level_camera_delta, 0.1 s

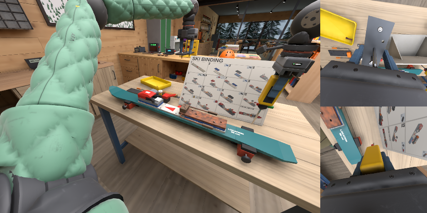R 414 174 363, 0 100 0, 54 0 84, 42. L 165 85 778, 1 100 0, 77 -1 -64, 55. Base. Camera 1223, 0 55 83, 100 0 0

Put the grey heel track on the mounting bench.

R500499500500500500490 L499552527500490500490 B500500500
